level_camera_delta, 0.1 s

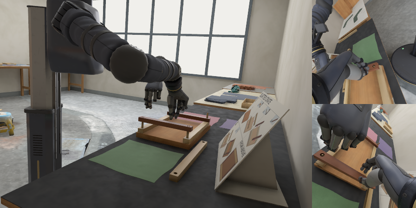R 91 230 960, -2 100 1, 45 0 89, 18, tips 15 30 125, 24 65 125, 6 63 125, -10 40 66, -21 40 59. L -16 209 1037, 0 100 0, 19 0 98, 0, tips 15 -41 124, 24 -50 125, 6 -50 125, -10 -41 61, -21 -40 55. Base. Camera 1160, 1 19 98, 100 -8 0

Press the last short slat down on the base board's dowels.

R520502490500499499492t500505500i500495500m500495500r500500499l500500500 L503510482500500500500t501497499i499502499m500502499r500500500l501500500 B500500500
